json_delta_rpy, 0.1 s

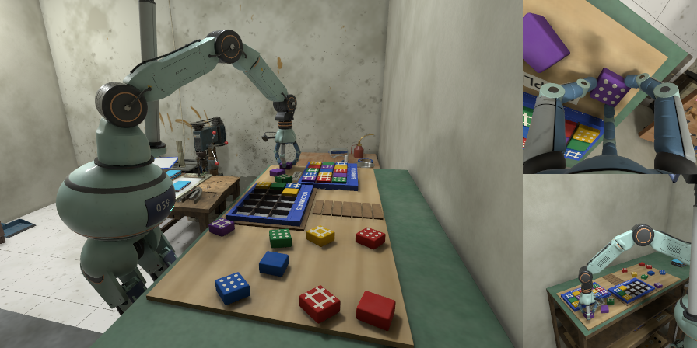R 351 493 37, 0 -1 -100, 4 100 -1, 48, tips 0 -30 145, 29 15 146, -29 15 146. Base. Camera 600 -721 366, -27 92 -29, 96 27 -5

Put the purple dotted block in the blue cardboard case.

{"arm": {"position": {"x": 0.2, "y": -0.5, "z": 9.1}, "grip": 0.23}}
